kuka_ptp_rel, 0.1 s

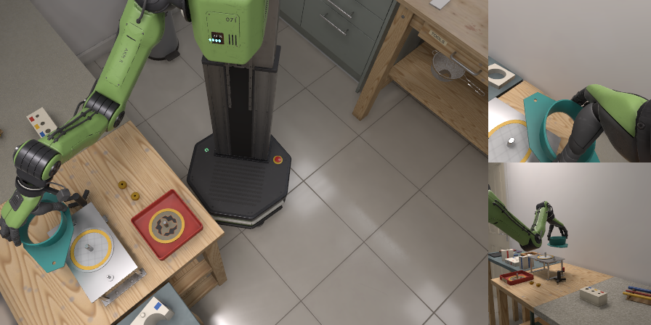R joints 40 24 91 -100 31, 613 -375 251, 1 0 -100, 75 -66 1, 96, tips 14 -17 120, 22 109 123, 4 107 125, -13 105 122. Torso joints 817. Base. Camera 807 160 1166, -43 -7 -90, -16 99 -1

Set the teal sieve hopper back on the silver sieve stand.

PTP_REL {A1 0.10, A2 -1.96, A3 0.62, A4 0.10, A5 -2.87}
GRIP(94.4)
